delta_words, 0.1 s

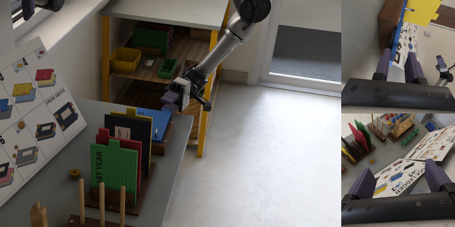R -354 377 1076, 28 57 -77, -73 -40 -55, 94. L 40 742 1295, -51 9 -85, -1 -100 -10, 30. Base. Camera 794, 4 51 86, 100 -7 0

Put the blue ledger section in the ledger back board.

R right 0 L right 2 away 14 close 8 B500500500
